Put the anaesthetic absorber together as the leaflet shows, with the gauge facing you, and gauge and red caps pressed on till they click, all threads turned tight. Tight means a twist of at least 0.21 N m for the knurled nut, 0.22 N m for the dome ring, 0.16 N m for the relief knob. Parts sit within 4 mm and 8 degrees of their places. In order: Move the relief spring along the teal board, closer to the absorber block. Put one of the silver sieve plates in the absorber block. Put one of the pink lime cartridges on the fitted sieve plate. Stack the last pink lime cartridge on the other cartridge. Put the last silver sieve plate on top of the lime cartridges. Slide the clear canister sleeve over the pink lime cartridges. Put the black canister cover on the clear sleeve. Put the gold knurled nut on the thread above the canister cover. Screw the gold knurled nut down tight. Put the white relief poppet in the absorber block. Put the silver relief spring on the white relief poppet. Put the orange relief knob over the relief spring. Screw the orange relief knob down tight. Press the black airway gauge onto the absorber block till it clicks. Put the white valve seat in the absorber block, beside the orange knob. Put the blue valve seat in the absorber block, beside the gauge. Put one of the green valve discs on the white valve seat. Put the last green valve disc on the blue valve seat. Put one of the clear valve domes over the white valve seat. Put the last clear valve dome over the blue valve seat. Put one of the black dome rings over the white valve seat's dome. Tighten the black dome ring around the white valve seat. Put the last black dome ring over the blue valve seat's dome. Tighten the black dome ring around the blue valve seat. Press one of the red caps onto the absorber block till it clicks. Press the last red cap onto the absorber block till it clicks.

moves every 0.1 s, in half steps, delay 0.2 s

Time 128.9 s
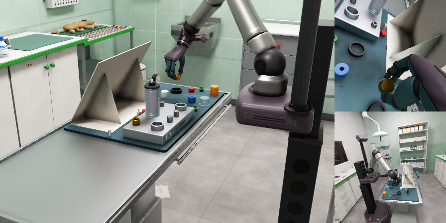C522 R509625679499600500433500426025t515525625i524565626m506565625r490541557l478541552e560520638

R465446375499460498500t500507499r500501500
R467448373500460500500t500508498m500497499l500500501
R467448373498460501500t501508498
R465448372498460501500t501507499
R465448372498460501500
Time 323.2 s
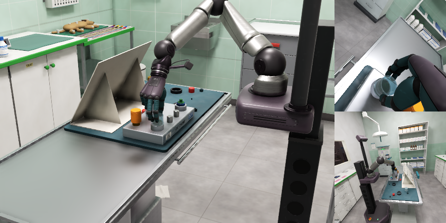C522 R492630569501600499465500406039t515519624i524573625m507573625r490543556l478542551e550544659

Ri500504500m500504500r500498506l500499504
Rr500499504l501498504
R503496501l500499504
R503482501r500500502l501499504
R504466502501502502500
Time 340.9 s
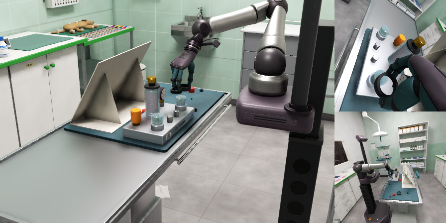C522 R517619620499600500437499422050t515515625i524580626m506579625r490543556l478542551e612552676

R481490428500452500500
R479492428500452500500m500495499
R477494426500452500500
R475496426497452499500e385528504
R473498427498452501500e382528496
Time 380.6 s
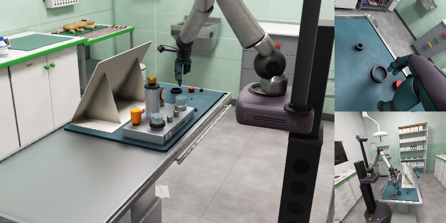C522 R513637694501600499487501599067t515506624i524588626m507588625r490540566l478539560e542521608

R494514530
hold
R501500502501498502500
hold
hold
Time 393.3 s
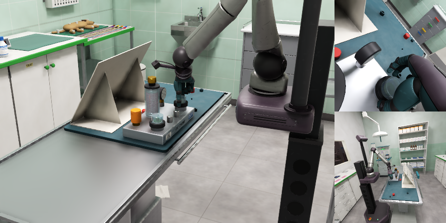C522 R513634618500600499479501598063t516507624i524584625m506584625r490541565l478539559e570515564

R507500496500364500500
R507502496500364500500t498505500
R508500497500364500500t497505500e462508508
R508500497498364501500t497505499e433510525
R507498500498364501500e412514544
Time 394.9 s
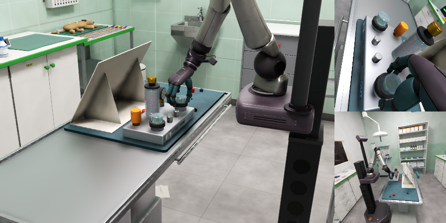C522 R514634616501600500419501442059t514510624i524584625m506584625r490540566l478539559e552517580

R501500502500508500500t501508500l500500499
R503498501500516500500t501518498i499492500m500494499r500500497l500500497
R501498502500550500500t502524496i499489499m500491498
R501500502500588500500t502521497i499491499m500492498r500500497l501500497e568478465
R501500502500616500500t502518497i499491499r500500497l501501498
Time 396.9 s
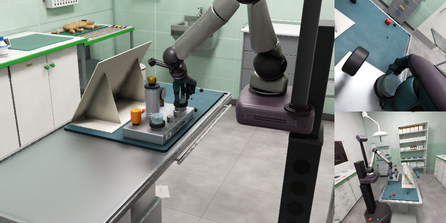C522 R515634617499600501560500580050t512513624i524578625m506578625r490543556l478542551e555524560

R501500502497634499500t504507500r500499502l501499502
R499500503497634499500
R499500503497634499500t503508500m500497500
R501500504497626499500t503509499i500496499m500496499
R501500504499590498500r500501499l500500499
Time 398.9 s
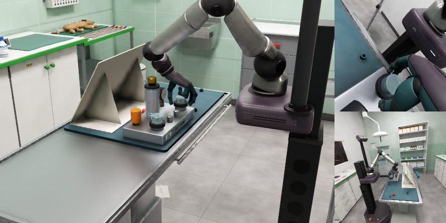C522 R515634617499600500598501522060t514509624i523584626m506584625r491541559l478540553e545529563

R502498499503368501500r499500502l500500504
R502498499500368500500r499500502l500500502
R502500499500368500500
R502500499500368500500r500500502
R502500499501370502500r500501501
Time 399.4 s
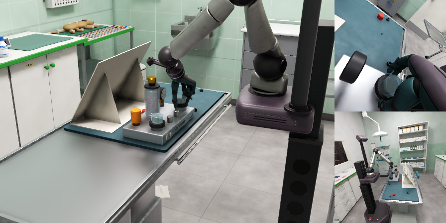C522 R514634617499600499539501592060t514509624i523584626m506584625r490539564l479539559e563519561

R502500499501370502500r500501501
R504500499501368502500r500501501
R506502498500368500500
R508502497500368500500t500502500
R505502497500370500500
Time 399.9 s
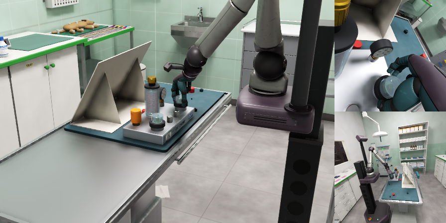C522 R514634617500600500447500585062t516507624i523584626m506584625r490540566l479539559e576512566

R506500498500370500500e439510521
R504498499498370501500
R506498501498370501500e404516558
R506498501498368501500
R507500503497392499500t499500500
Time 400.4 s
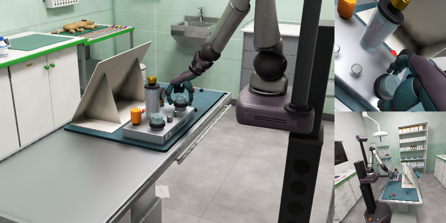C522 R514634616501600501400501497060t516509624i523584626m506584625r490540566l479539559e565514572

R507498503497432499500
hold
hold
hold
hold
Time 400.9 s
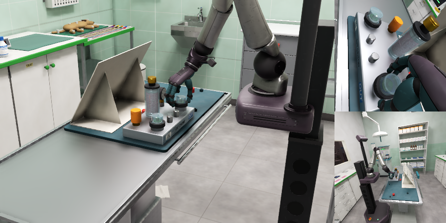C522 R514634617501600501413501451060t515509624i523584626m506584625r490540566l479539559e554516578

R501500502498502501500t500505500i500496500m501495500
R501500502498504501500
R503500501500508500500t500505500i500496500m500496500
R504498502500516500500t500504500i500499500
R503498501500550500500t501514498i500495499m500495498r500500498l500500498e537488473
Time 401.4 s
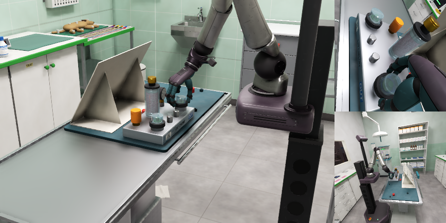C522 R514634617501600500413501452054t515512624i523581626m507580625r490540566l479539559e554516579

R501500502500588500500t502523496i499490498m500490497r500500497
R503500501500616500500t503524496i499490499m500490498r500500497l501500497e590480440
R503498501500628500500t503520497i499493499m500493499r500500497
R503498501500632500500t503517498i499495500m500495499r500500497l501501498
R503498501501634502500t503513499i499497500m500497500r500500497l501501498
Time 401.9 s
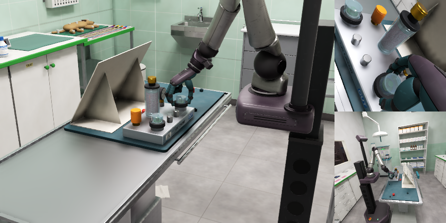C522 R514634617501600500400501509050t514513624i524579625m506578625r490540563l479539556e567513570

R501498502501636502500t503510499i499498500m500498500r500500497l500500498
R500498500501636502500t502509500i500499500m500499500l500500498
R500498500501634502500t502508500m500500499r500501497l500500498
R500500500500634500500t502508500i500501500m500501500l500501498e456520481
R502500499500634500500t502511499i500499500m500499500
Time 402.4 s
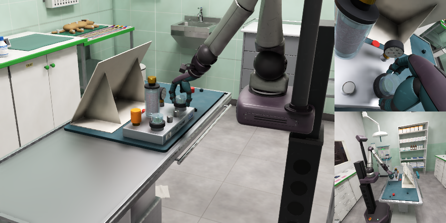C522 R515634617500600499443501582052t514511624i523579625m506578625r490540559l479540553e576512566

R502502499499634498500t502516498i500497499m500496499r500501499l500501499
R502502499499634498500t503518498i500496500m500495499
R501502502499634498500t503516498r499501499
R501500502497634499500t503513499i499497500m500496499r499501499
R501500502497634499500t503511499i499498499m500497499
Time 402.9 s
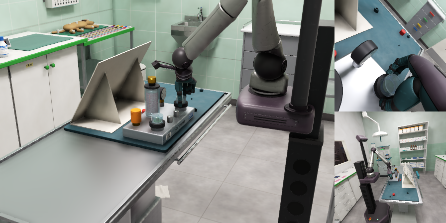C522 R515634617499600500535500594051t513512624i524578625m506578625r490542557l478541551e561521560

R501500502497634499500t503509500i500499500m500498500r500501499
R501500502497634499500t503508500i500499500m500498500
R499500503497634499500
R501500504497632499500t503508499m500497499
R501500504499632498500t503511499i500495499m500494499
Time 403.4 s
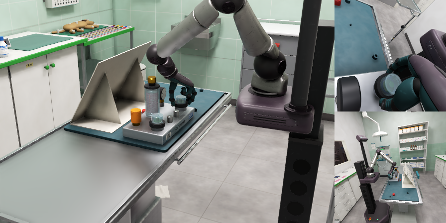C522 R515634616499600501599501515052t513513625i524579625m506579625r490543556l478541551e543530564

R502500503500626500500m500493499
R502500503500592500500t503511499i499494499
Ri499495500
R501500504498520501500
hold
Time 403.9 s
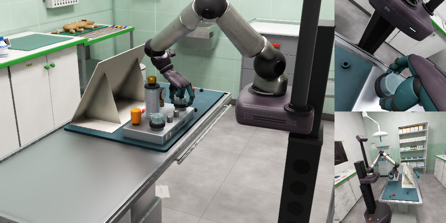C522 R515635616500600501582501443051t514513624i524579625m506579625r490543556l478541551e535534572

Rt502510499
R502500503t502509499m500495499
R502500503500498500500t501504500i500498500m500497500
Rt500500501i500499500m500499500
R502500503500472500500t500498500i500502500m500502500
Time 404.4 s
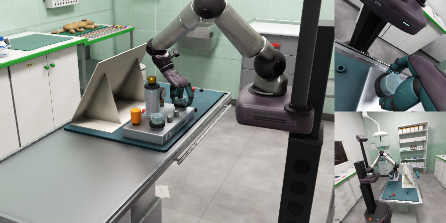C522 R514634616500600500580500440051t514514624i524579625m506579625r490543556l478541551e534534573

R502500503501432502500t500496500i500504500m500504500
R502500503501396502500i500504500m500504500
R503498501501376502500
R503498501500368500500t501499500r500498504l500499502
R503498501502364499500r500499504l500498505
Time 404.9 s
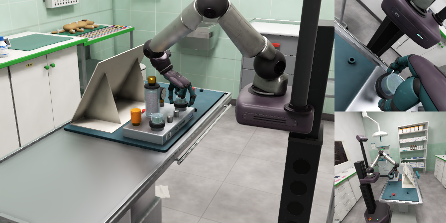C522 R515635617499600500599501485060t514509625i524584625m506584625r490543556l478541551e539532568

R501498502502364499500r500498507l500499504
R501498502502364499500
R501498502500364500500r500500504l501500502
R503498501500364500500r500500502
R502498499501366502500r500500502l500500502
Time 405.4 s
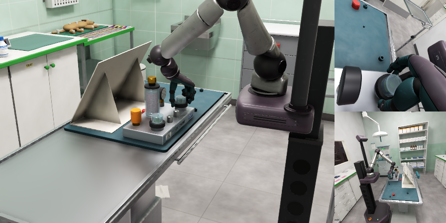C522 R514635617499600499567501574060t514509625i524584625m506584625r490540564l478540556e555524561

R502500499503366501500r500500502l500500502
R502500499503364501500
R503500501500364500500
R503500501500364500500l501499501
R504502499500366500500
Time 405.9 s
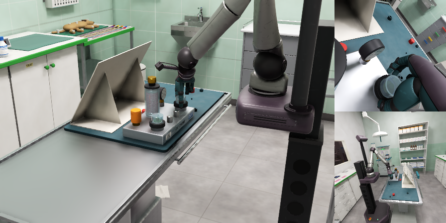C522 R514634617500600499467501594062t515508625i524584625m506584625r490540566l478540559e572514565

R507502496500366500500t500502500
R507502496500366500500e466512492
R506500498498364501500t499503499e433514511
R504500499498364501500
R506498501498366501500e396518560
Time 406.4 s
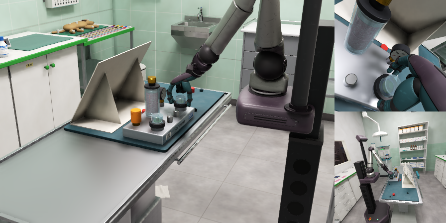C522 R514635617501600500406501534061t515509624i524584625m506584625r490540566l479539560e571514566

R506498501498366501500t500501500
R507498503497390499500
R507498503496430501500
hold
Rt500499500
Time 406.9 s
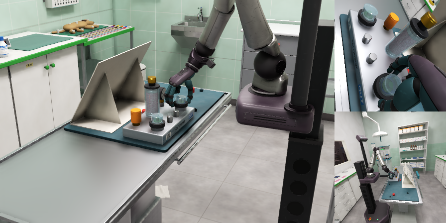C522 R514635616501600501412501452059t515510624i524584625m506584625r490540566l479539560e553517577

hold
hold
R502500503500502500500t500506500i500495500m500495500
R504500502500504500500
R504500502500508500500m500495500
R503498501500516500500t500508500i500497500r500500499l500500499
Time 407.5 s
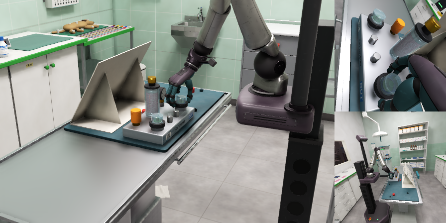C522 R514635617501600500414501449053t515513624i524581625m506581625r490540566l479539560e552517578

R501498502500550500500t501518498i499492499m500494498r500500497l500500498e537490473
R501498502500588500500t502524496i499489499m500490498l501500497
R501500502500616500500t502521497i499490499m500492498r500500497e591480438
R503498501500628500500t502520497m500493499r500500497l501501497
R501498502501632502500t502516498i499493499m500495499r500500497
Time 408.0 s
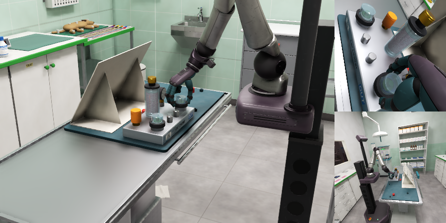C522 R514635617501600500402501479049t515514624i524579625m506578625r490540564l479539557e561515572

R501498502501634502500t502513499i499495500m500497500r500500497l500500498
R501500502501634502500t502510499i499497500m500499500r500500497l500500498
R499498503501634502500t502508499i499498500m500499500
R501498502501634502500t502507500i499499500m500501500r500501499l500501499
R502500499500634500500r499502500l500501500e459516489
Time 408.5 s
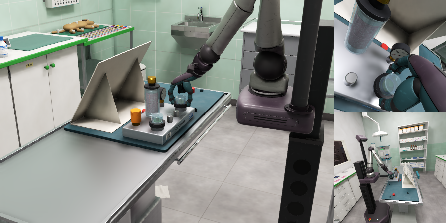C522 R514635617500600499433501574052t514512624i524578626m506578625r490540559l479540553e576512566

R502502499499634498500t501511499i500498499m500499499
R502502499499634498500t502515498i500497499m500497499r500501499
R502502499499634498500t503517498i500496499m500496499r500501498l500501499
R502502499499634498500
R501502502499634498500t504515499r500501498l500501498
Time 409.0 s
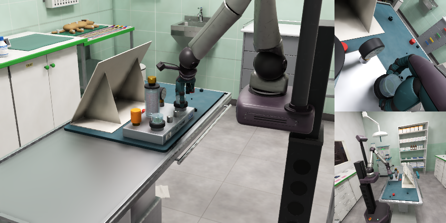C522 R515635617499600500513500599051t513512624i523577625m506578624r490542558l479541553e565518562

R501500502497634499500t504513499m500497500
R501500502497634499500t504511499i500497500
R499500503497632499500t504510499m500498500
R499500503499632498500t504509500i499497500
R499500503500632500500t503508500i499497500r500500501l500499501
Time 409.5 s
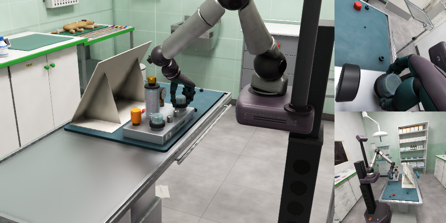C522 R515635616499600500589501545051t513513624i524578625m506578625r490543556l478542551e546528563

R501502504498634501500
R501500504498628501500
R501500504498592501500t503508499m500496499
Rt504509499i500495499
Rr500500499
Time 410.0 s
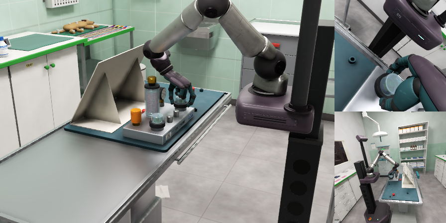C522 R515635616500600501587501450051t513514624i523579625m506579625r490543557l478541552e535533572

Rl501501500
Rt502509499m500495499l501501499
Ri499494500
Rt501505500i500497500m500497500
R503500505500498500500t501500500i501500500m500500501l500499501
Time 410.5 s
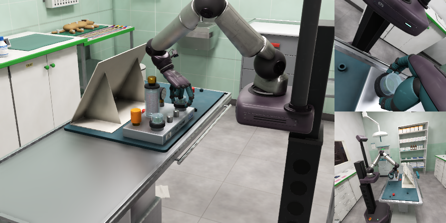C522 R514635616500600501583501443051t514514624i524580625m506580625r490543556l478542551e535533573

R502500503500474500500t500498500i500502500m500502500
R502500503500432500500t500496500i500504500m500504500
R502500503500396500500
R503500501500376500500t500497500r500500501l500500501
R503498501500368500500t501498500r500498504
R501498502500366500500t501499500m500501500r500499503l501499505
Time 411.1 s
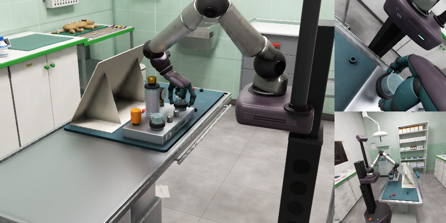C522 R515635617499600500600501498059t514510624i524584625m506584625r490543557l478541552e539532568

R501498502500364500500r500497504l500499504
R501498502500364500500i500501500r500498504l500500503
R503498501503364501500l500500502
R502498499503366501500r500500502
R502500499501366502500r500500502l500500502
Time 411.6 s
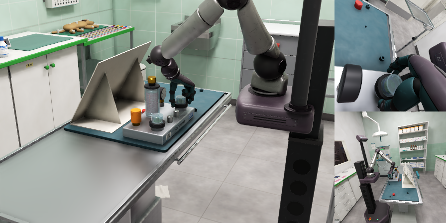C522 R515635617500600499557501582061t515509624i524584625m506584625r490539563l478540557e555523561

R500500500500366500500
R501500502500364500500
R502500499501364502500r500501501l501499501
R503500498501364502500t500501500
R505500497500366500500
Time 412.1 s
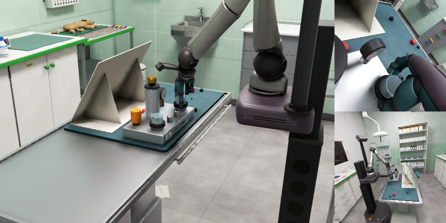C522 R514635617500600500464500593062t516507624i524585625m506584625r490540565l479540559e572514565

R508502497500366500500t499503500
R508502497500366500500
R506500498498366501500t499503500e426520508
R504498499498366501500
R506498501498366501500t500501500e394518565
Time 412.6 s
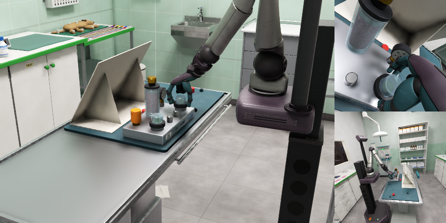C522 R514635617501600500405501532060t515509624i524585625m506584625r490540566l479539560e570515565

R506498501498366501500
R507498503497388499500
R507498503497430499500t500499500
hold
hold
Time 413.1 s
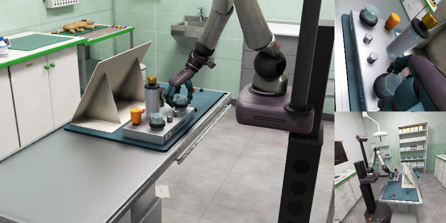C522 R514635617501600501413501450060t515510624i524585625m506584625r490540566l479539560e552518576

hold
hold
R501500502498502501500t500505500i500495500m500495500
R501500502498504501500
R503500501500508500500t500505500i500495500m500495500
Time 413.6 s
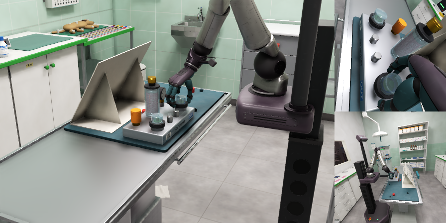C522 R514635617501600500415501447059t515510624i524583625m506583625r490540566l479539560e551519577

R503498501500516500500t500501500i500499500m501500500
R503498501500552500500t501516498i499492499m500493498r500500499l500500499e538490470
R501498502500592500500t503533493i498484498m500485496r500500497l500500497
R503500501500622500500t504543487i498479496m499481494
R503498501500636500500t504539489i498482497m499485496r500500497l501500497e606484425
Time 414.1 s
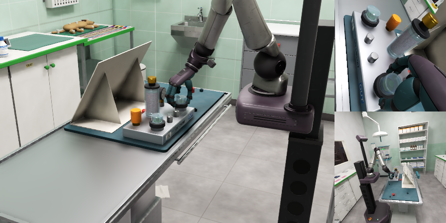C522 R514635617501600500405501470049t514514624i524578625m506577624r490540564l479539558e556517573

R504498502501640502500t504536490r500500497l501501498
R502498503501642502500t505530493i498486498m500488497l501501498
R501498504501642502500t504524496i499489499m501491499r500500497l500500498
R499498503501642502500t504518497i499492499m501494499l500500498
R501498502501642502500t503514499i499495500m500497500r499501497l500500498
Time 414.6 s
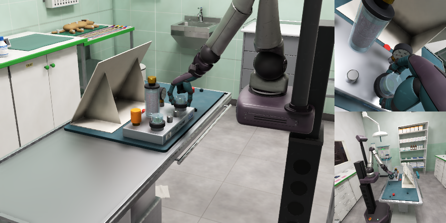C522 R514635617501600499423501563049t514513624i524577625m506576625r491540560l479540554e575513565

R502498499500642500500t503512499i499498500m500499500l500501498
R502500499499642498500t503511499i500499500m499500500
R502500499499642498500t504514499i500498500m500499500r500501499l500501499
R502500499499640498500t504519498i500496499m500497499r500502499
R500500500499640498500t504523497i499494499m500495499l500501499
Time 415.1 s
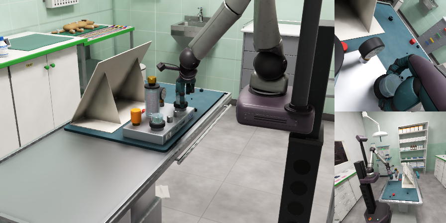C522 R515635617499600500524500597051t514511624i523577626m506577625r490541557l478541552e566517563

R500500500497640499500t504522497m500495498
R498500501497640499500t505520497r500501499
R499500503497640499500t505519497
R499500503497638499500i500492499m500494499
R501498504497620499500
